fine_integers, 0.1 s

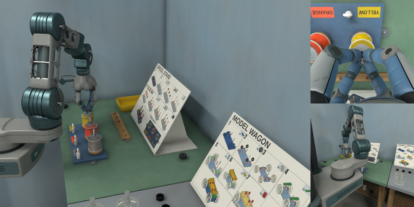R 314 327 920, 0 1 -100, 50 87 1, 11, tips 0 -15 157, 14 0 157, 0 15 157, -14 0 157. Base. Camera 579 -1131 1544, 3 92 -39, 100 -4 0
31422,32722,91974,8097,30350,220,1051,0,-1452,15727,1443,0,15718,0,1499,15705,-1406,0,15726,0,0,0

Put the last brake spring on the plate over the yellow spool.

31425,32735,91362,8094,30350,232,0,0,-1127,15589,843,-100,15418,0,970,15475,-806,-100,15426,1,2,0
